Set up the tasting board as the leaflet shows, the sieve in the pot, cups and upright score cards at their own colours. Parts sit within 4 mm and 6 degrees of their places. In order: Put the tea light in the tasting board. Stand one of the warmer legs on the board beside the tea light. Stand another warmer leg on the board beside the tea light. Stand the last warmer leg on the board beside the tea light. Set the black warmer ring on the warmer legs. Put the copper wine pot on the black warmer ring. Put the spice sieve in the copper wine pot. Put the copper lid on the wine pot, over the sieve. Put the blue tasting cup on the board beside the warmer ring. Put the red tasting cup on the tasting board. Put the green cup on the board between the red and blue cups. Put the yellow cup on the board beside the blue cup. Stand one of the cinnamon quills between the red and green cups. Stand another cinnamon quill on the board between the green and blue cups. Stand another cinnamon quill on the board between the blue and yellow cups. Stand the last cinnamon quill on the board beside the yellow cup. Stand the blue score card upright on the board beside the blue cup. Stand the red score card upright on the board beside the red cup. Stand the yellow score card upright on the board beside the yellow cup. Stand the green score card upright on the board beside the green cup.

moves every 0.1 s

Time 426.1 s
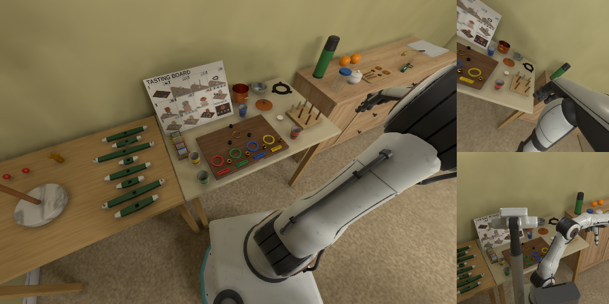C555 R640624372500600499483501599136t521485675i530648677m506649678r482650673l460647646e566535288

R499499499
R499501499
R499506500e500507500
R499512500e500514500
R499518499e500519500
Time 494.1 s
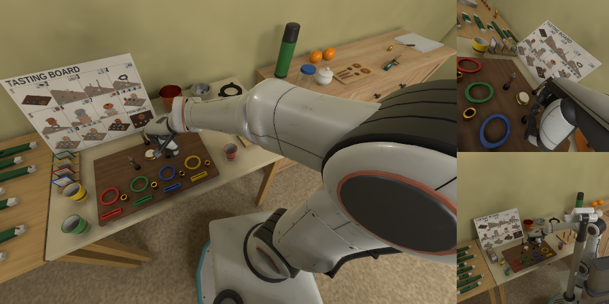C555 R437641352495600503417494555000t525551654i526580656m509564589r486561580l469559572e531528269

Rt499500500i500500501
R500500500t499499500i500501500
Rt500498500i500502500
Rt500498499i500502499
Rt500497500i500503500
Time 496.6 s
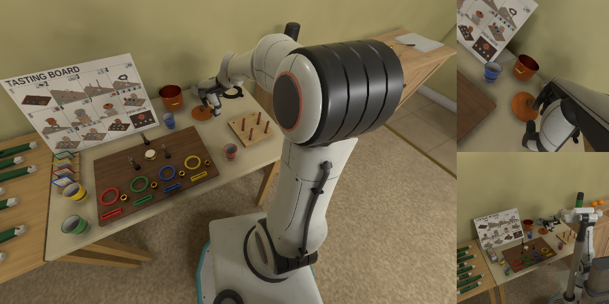C555 R475640408497600500442498581015t524541655i524592657m508562605r486557594l470555585e524531294

R529505542501509498500
R529504542501508499500
R530504543501508499500
R529504542501508499500
R529504542501509499500
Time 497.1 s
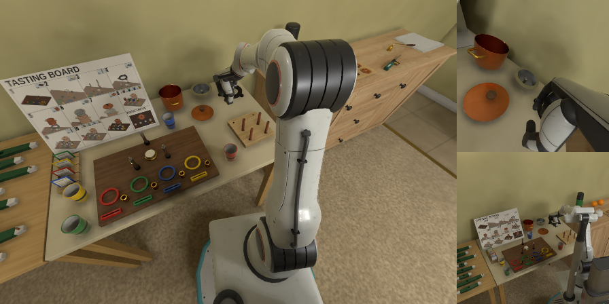C555 R493643434499600499457500590015t524541655i524592657m508562605r486557594l470555585e524538310

R529504542501509499500
R526506538501507499500
R522509532501506499500
R514511521501504499500
R506510509502502499500
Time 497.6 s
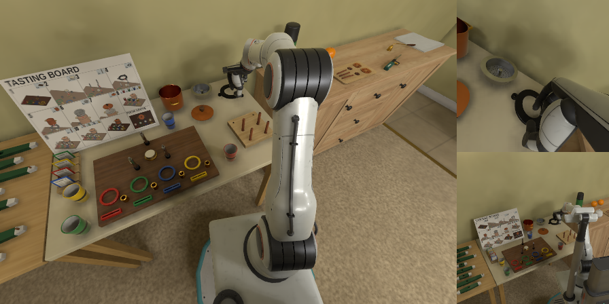C555 R504648450500600498467502594015t524541655i524592657m508562605r486557594l470555585e526547325

R501507502
R500504499
R500502499
hold
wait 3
R499499499
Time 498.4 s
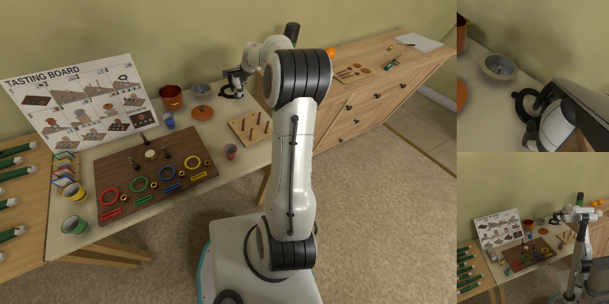C555 R505650451500600500467501594015t524541655i524592657m508562605r486557594l470555585e526548325

hold
hold
hold
R501500498
R501502497500501500500
R500504498
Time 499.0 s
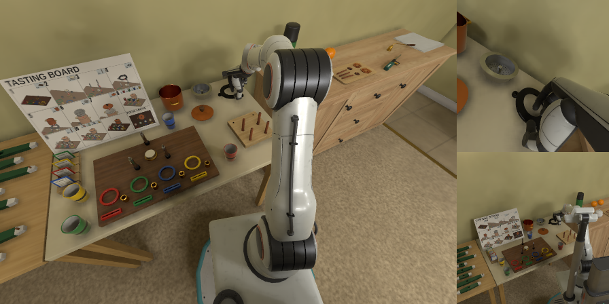C555 R504651450501600500468501595015t524541655i524592657m508562605r486557594l470555585e526547325

R500505498
R500505499
R500504499
R500504499
R501505499
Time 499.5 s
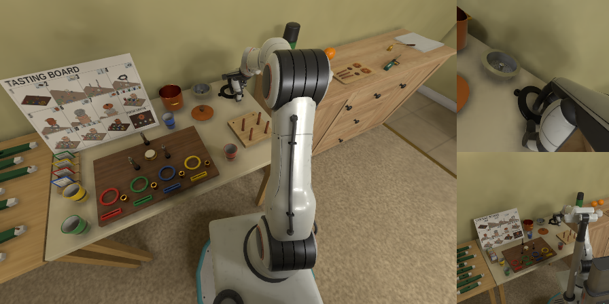C555 R504654450501600499468501595015t524541655i524592657m508562605r486557594l470555585e526548326

R501505500
R500504499
R500499499
hold
hold
Ri499501501
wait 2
Rt500505500i500497501
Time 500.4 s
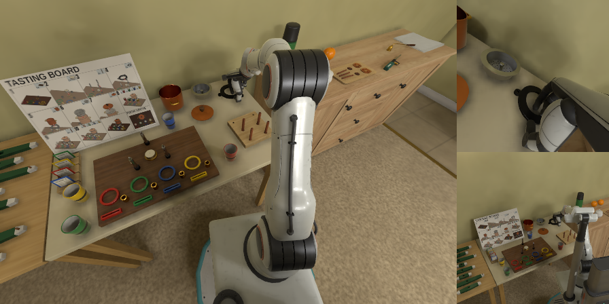C555 R504654450500600500468500595015t524541655i524592656m508562605r486557594l470555585e526548326

Ri500495500
Rt500504500m500500501
Rt500498500i501494500
hold
Ri500495500
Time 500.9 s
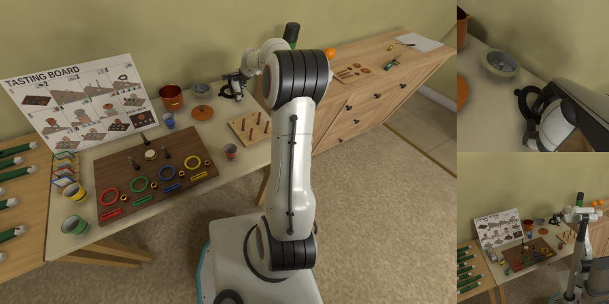C555 R504654450500600500468500595010t524542655i525586657m509562605r486557594l470555585e526548326

Ri500495500
Ri500495500
Ri500495500
Rt500503500i500499500
Rt501507498i501496498m500500498r500500499l500501498
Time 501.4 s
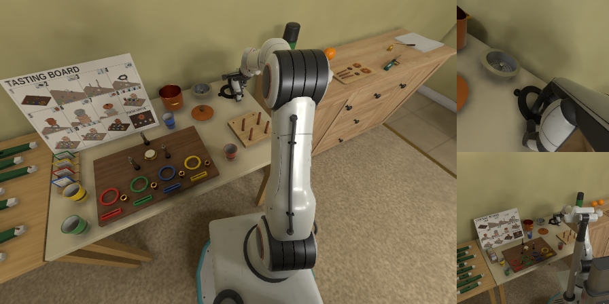C555 R504654450500600500468501595008t524542655i526581657m509562605r486557594l470555585e526548326

Rt501512496i502491495m500500496r500500496l500500496
Rt502517493i503486492m500500495r500500496l501500496
Ri503486492m500500495r500500496l501501496
Rt502518493i503484492m500500495r500500496l501501496
Rm500500496r500500496
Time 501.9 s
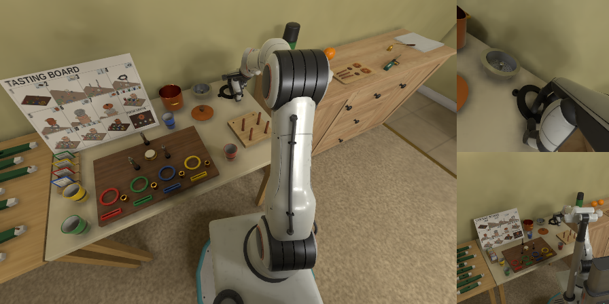C555 R504655450500600499468501595004t524545655i528580656m509562598r486557588l470556579e526548326

R500500499m500500496r500501496l500501497
Rm500500496r500501496l500501497
Ri500485491m500500496r499501496l500501497
Rm500501496r499501497l500501497
hold
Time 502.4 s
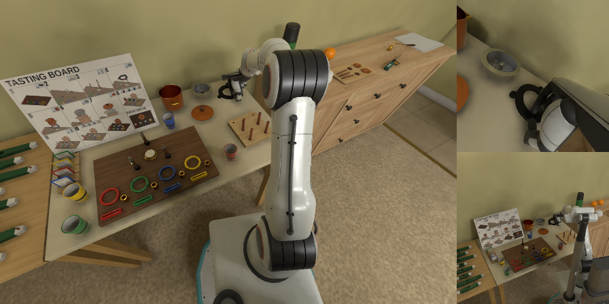C555 R504655450501600499468501595004t523546655i526580656m509562591r486558582l469558574e526548326

R501499499499500499500m500502498r500502498l500501498
R500497500497500498500
R499494501496500496500t504514494i502488494m500501499r500502499l500501499
R499491501495500495500t504513494i502489494r499502499
R499489501495500494500t504515493i503487493
